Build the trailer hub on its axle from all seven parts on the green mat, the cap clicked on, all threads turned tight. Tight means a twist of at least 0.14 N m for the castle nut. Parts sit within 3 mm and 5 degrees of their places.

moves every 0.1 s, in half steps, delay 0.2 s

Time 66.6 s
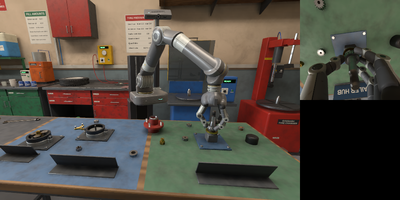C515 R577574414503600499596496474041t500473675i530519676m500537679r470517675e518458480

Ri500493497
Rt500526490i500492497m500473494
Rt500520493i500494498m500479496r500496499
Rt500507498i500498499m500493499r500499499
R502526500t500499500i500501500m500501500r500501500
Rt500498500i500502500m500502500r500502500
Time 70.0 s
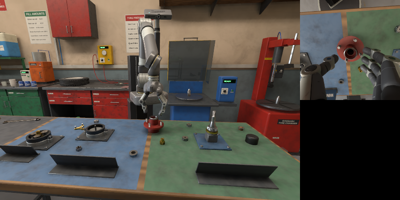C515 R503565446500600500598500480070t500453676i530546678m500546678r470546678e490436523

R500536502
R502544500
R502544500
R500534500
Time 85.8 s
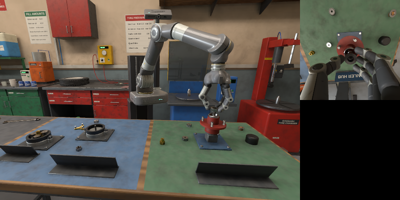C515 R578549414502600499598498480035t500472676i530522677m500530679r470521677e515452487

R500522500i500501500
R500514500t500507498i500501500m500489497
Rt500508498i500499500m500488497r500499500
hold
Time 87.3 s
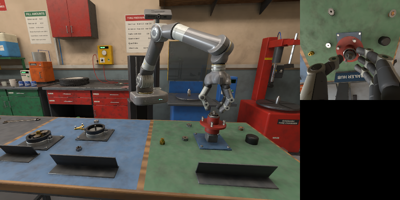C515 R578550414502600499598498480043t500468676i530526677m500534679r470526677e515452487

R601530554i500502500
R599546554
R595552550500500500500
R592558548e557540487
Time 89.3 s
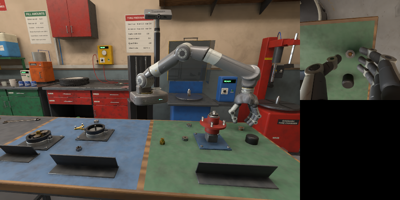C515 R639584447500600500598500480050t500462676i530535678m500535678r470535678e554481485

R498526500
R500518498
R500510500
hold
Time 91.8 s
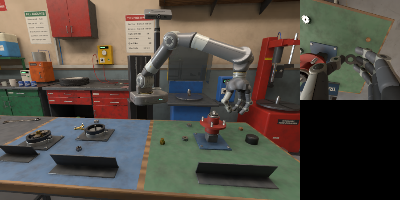C515 R616560434501600500600499508031t500474675i530523677m500528678r470522677e532463484

R399448444500442502500
R405470448500452502500
R416498455502464502500
R441520467502476502500
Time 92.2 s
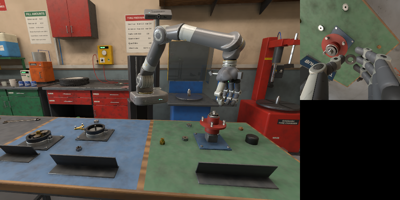C515 R592544421501600500582500557031t500474675i530523677m500528678r470522677e517455484

R470532482
R492528495498498500500
hold
R500502500500500500500
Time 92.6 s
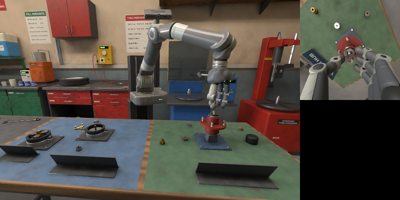C515 R578547414500600501570499571031t500474675i530523677m500528678r470522677e511454482

hold
hold
R498506500502500498500
R498514500502500496500
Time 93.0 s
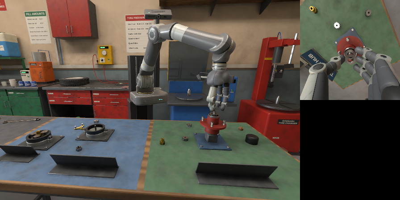C515 R578549414500600500570500572031t500474675i530523677m500528678r470522677e511454482

R498522498502500496500
R498524500
R500522500
R500516500
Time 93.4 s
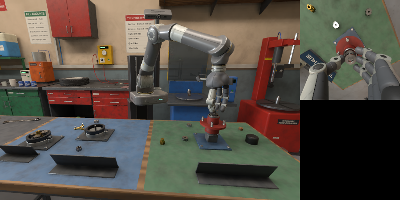C515 R578552414502600501570497572031t500474675i530523677m500528678r470522677e510455481

R500510500
hold
hold
Rt500502500m500496499
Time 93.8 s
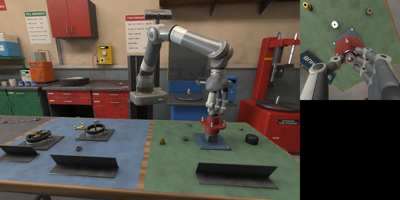C515 R578555414503600501570497572031t500474675i530523677m500528678r470522677e510456480

R498502500t500499500m500499500
R498500500t500498500i500502500m500501500r500502500
R500500500t500497500i500503500m500503500r500503500
R502494500500500502500t500496500i500505500m500504500r500505500
R502488502498500502500t500494500i500506500m500505500r500507500
R504486504498500502500i500506500m500502500
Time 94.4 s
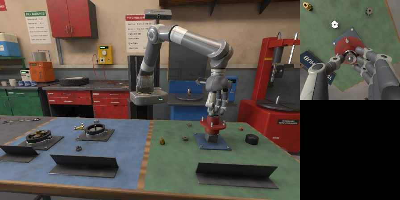C515 R578555414502600501570497572036t500472676i530525677m500530678r470524677e510456480

R502486502498500504500t500497500m500499500r500504501
hold
R500498500
Ri500500501r500501500
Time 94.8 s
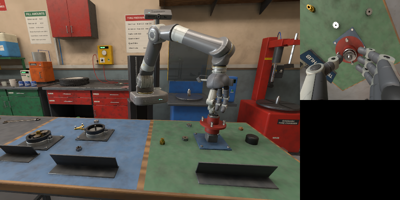C515 R578552414500600500570500572043t500467676i530531677m500533678r470530678e511455481

hold
Rt500504500i500497500m500495500r500495500
Rt500512500i500488500m500488500r500488500
Rt500505499i500497499m500497499r500498499
Rt500517494i500490497m500491497r500491497
Rt500504500i500495500m500495500r500496500
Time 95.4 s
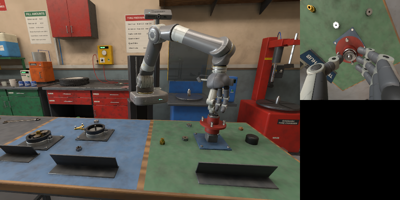C515 R578552414500600500570500572034t500470676i530528678m500527678r470527678e511455481

Ri500497501m500497501r500497501
Rt500498503i500499502m500499502r500499502
Rt500512496i500494498m500494498r500494498
R500502500t500500501i500499500m500499500r500499500
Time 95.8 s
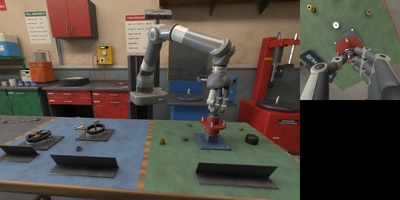C515 R578552414500600500570500572019t500478675i530521678m500520678r470521678e511455481

R500508500t500498501
R500514500t500494502r500502501
R500518500t500496501
R500522500t500497501m500502501
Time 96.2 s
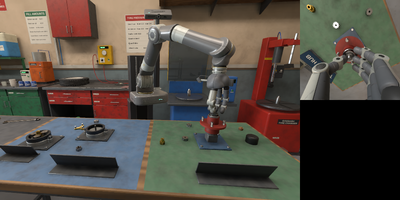C515 R579553414500600500570500572015t500480675i530519678m500518677r470519678e511455481

R498530500
R498536498m500503502
R498540498m500504503
R498540498m500504503
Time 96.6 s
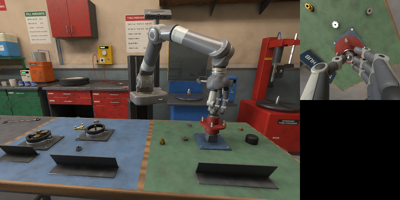C515 R579554414501600500570500572016t500478675i530519678m500517676r470519678e512455480

R498538500m500504502
Rt500503500i500498499m500501501r500498499
Rt500507498i500495498m500498500r500495498
Rt500511497i500493498m500495500r500493498
Rt500513495i500493498m500493499r500494498
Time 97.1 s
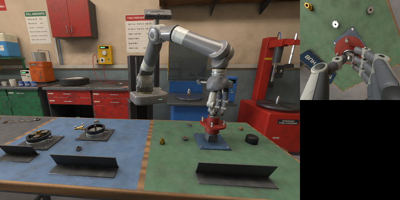C515 R579555414500600499570501572017t500479674i530519678m500519676r470519678e512456480

Rt500514495r500495498
Rt500510496i500498499r500498499
R500528502t500507498i500499500m500495500
R500512502t500502500m500498500r500501501
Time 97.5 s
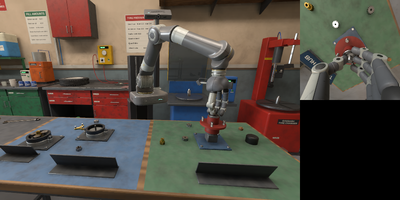C515 R578556414501600499570500572014t500483673i530513676m500520676r470513676e512456480

R498488502t500499500i500501500m500501500r500502501
R488452501t500497500i500503500m500502500r500503500
R472422500t500497500i500504500m500504500r500505500
R433432494t500491501i500512501m500509501r500512501
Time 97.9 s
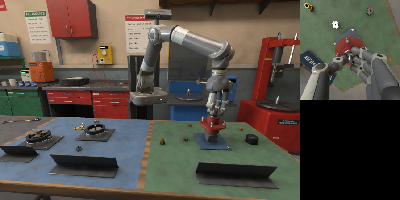C515 R578556414500600500570499572014t500483673i530512676m500520676r470512675e511456480

R397460487t500489502i500514501m500509501r500514502
R380482486t500490502i500512501m500505501r500512502
R379492488500504500500t500493501i500507501m500502501
R381502488500506500500t500495501m500501501r500504501
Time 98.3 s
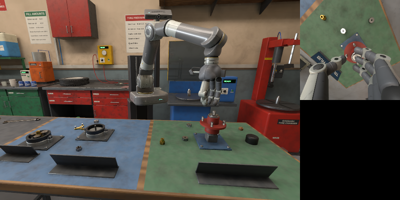C515 R564542413500600500570500572029t500475674i530523677m500528677r470523676e504449487

R378506486500508502500i500502501
R378510486502512502500
R381512488502514502500
R381516488500516500500
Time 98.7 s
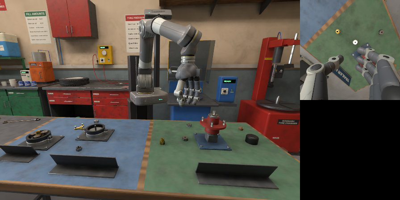C515 R537541410500600499573500569039t500468675i530529678m500530678r470530678e494444495

R380518486500518500500
R380520486500520502500
R380522486500522502500
R383524488500522500500
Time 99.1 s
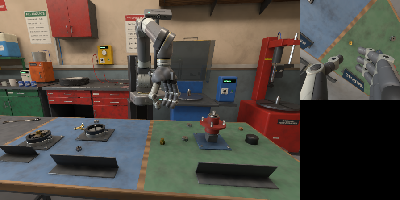C515 R511545407501600500580499559039t500468675i530530678m500530678r470530678e487443497

R381524488500522500500
R381526488500522502500e463510485
R383530488500522502500
R383532488500522502500
